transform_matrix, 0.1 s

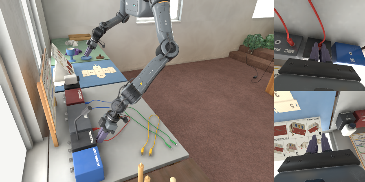R 373 -278 236, 57 6 -82, -9 100 1, 18. L 448 528 56, 52 0 -85, 0 100 0, 12. Base. Camera 535 1197 699, -34 -80 -49, -93 38 2
right matrix: -0.818 -0.089 0.569 0.373 -0.069 0.996 0.055 -0.278 -0.572 0.006 -0.821 0.236; gripper: 0.018
left matrix: -0.852 -0.001 0.524 0.448 -0.001 1.000 0.000 0.528 -0.524 0.000 -0.852 0.056; gripper: 0.012
base: 0.000 0.000 0.000

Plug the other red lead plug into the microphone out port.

right matrix: -0.816 -0.089 0.571 0.376 -0.069 0.996 0.056 -0.278 -0.574 0.006 -0.819 0.237
left matrix: -0.835 0.001 0.551 0.460 0.000 1.000 -0.001 0.529 -0.551 0.000 -0.835 0.063; gripper: 0.000
